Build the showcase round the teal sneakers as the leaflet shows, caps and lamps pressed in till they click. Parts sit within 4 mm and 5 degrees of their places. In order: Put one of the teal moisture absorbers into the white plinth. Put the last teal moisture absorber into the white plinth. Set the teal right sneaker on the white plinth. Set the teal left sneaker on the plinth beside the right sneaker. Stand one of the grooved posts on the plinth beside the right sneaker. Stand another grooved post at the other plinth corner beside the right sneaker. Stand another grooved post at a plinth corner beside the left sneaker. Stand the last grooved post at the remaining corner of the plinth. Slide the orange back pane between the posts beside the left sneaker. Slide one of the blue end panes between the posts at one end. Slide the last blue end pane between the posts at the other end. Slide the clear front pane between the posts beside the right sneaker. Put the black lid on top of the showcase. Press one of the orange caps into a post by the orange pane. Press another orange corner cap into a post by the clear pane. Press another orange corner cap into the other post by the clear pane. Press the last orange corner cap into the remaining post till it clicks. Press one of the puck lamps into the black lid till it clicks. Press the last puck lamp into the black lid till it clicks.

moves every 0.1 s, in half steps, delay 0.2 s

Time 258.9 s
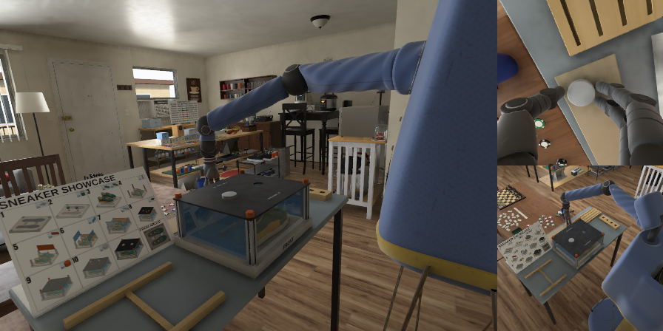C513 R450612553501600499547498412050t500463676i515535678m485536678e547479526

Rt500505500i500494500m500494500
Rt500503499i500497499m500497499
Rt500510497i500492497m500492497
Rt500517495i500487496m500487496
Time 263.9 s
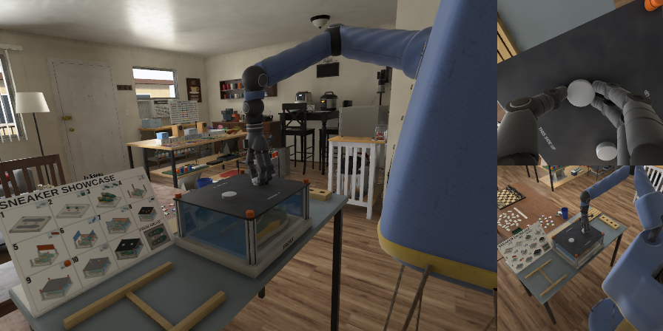C513 R504571493504600500547498412040t500468676i515530678m485530678e588441541

Rt500497500i500503500m500503500
Rt500497500i500504500m500504500
Rt500493501i500507500m500508501
Rt500492501m500509501
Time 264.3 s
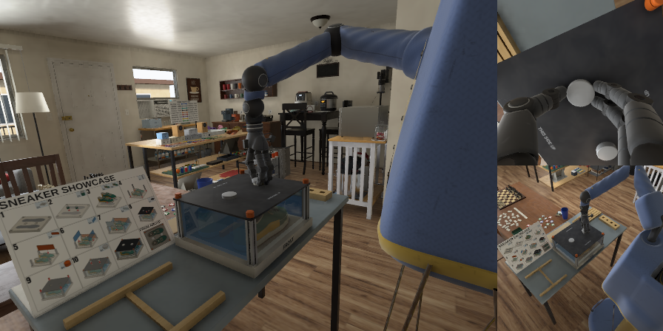C513 R504571493504600500547498412044t500466676i515533678m485532677e588441541

Rt500491501m500510501
Rt500492501
Rm500507501
R500492498t500495501
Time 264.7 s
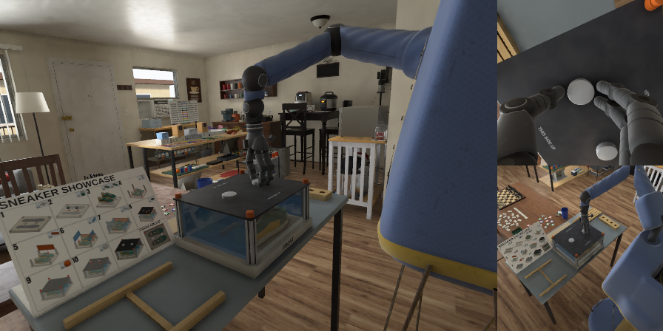C513 R504571493504600500547498412058t500459676i515539678m485539678e588441541

R500472502
R492464515500500502500t500501500i500499500m500499500
R481474534501500504500t500509498i500495499m500492498
R478496539501500504500t500502499i500499500m500498499e511504506
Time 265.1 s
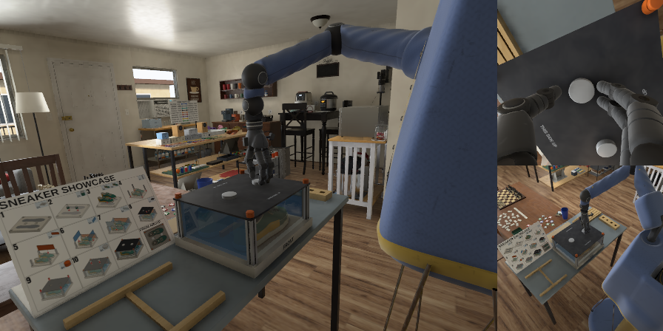C513 R503567495503600500547498412064t500455677i515539678m485543679e590439541

R482510530499500504500t500509499i500495499m500493499e505510505
R490516515t500499501i500503501m500500501
R498520502
R500522498m500502501
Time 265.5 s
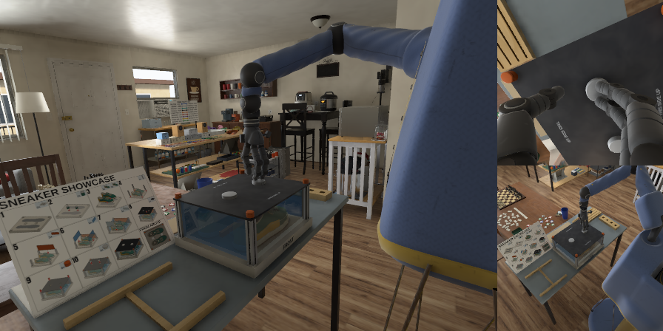C513 R500568502501600499547499412051t500463676i515535677m485537677e592440541

R500528498i500505501
R500530500
Ri500506502m500503502
R500520498i500507503
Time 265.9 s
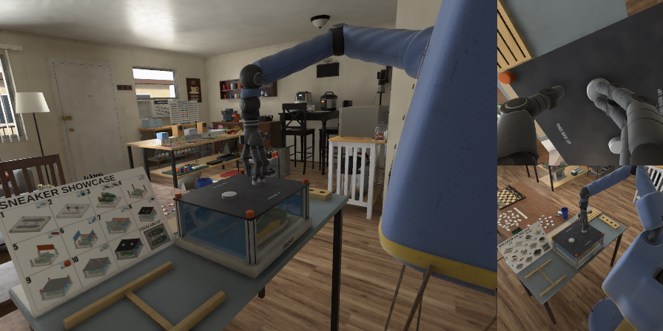C513 R500568501502600497548497412055t500460677i515536676m485538676e591442542

R503502496i500507503m500502503
R503486496i500507503m500502503
R503470494i500507503
R503466494i500502501m500500501
